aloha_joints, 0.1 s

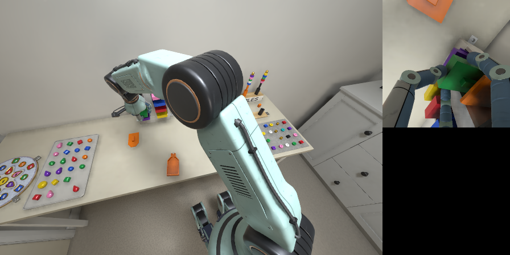R joints -27 29 76 -16 52 43, 565 252 123, 27 -2 -96, 95 -14 27, 47, tips 0 -8 146, 38 21 151, -38 21 151. Torso joints 170. Base. Camera 49 183 612, 57 -22 -79, -37 -93 0
[-0.475, 0.514, 1.332, -0.280, 0.905, 0.747, 0.33, 0.000, -0.008, 0.146, 0.038, 0.021, 0.151, -0.038, 0.021, 0.151, 0.170, 0.000, 0.000, 0.000]

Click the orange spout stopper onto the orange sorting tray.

[-0.489, 0.489, 1.398, -0.367, 0.823, 0.823, 0.33, 0.000, -0.008, 0.147, 0.039, 0.021, 0.151, -0.038, 0.020, 0.151, 0.170, 0.000, 0.000, 0.000]
